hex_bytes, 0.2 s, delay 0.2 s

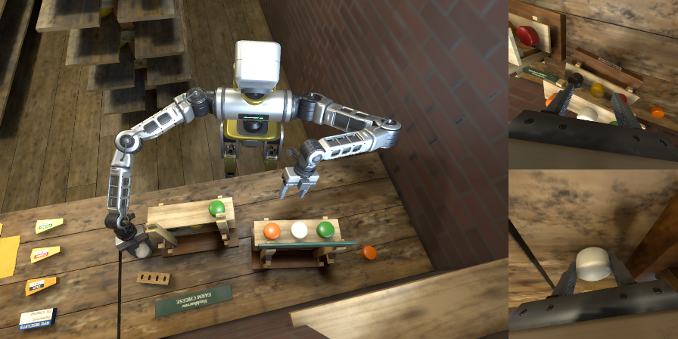R -420 1097 143, 21 90 -38, 88 0 48, 56. L 169 843 308, -16 93 -34, 96 22 15, 69. Base. Camera 1119, 4 90 43, 100 -4 0

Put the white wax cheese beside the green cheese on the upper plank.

75B80063B8008008008938008008008008008005F3800800800
